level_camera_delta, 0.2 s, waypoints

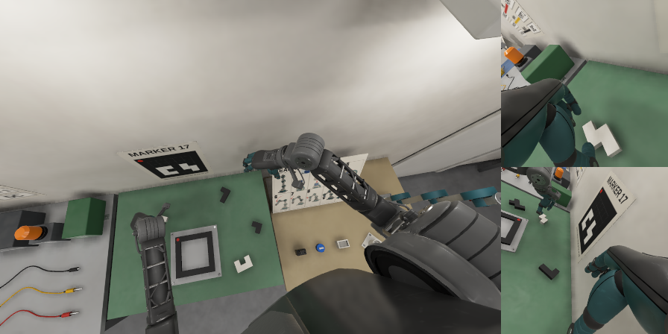R 41 614 216, 0 100 0, -96 0 26, 96, tips 15 -12 123, 21 106 124, 4 106 125, -13 107 122. L -407 797 65, 1 100 0, 97 -1 -26, 31, tips 16 -15 107, 16 -78 108, 6 -44 74, -10 -40 66. Base. Head -34 69. Camera 840, 0 93 36, 100 0 0

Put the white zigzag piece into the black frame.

R500500500 L493520495500496501501t500500500i500500500m500500499r500499500
